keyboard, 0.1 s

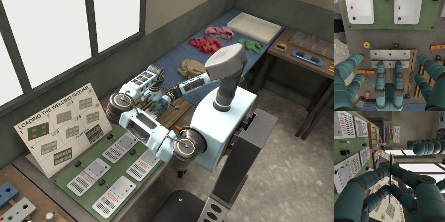R 30 974 964, -57 0 -82, 0 -100 0, 0, tips 19 -4 130, 19 7 130, -19 6 131, -19 -5 130. L 21 930 950, 0 100 0, -82 0 57, 86, tips 19 51 131, 19 -51 131, -19 -50 131, -19 51 131. Base. Camera 1139, 7 70 71, 99 -10 0

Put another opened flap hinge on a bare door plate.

L> f11 l1 z7 thumb 0 1 0 index 0 -2 0 middle 0 -2 0 ring 0 2 0
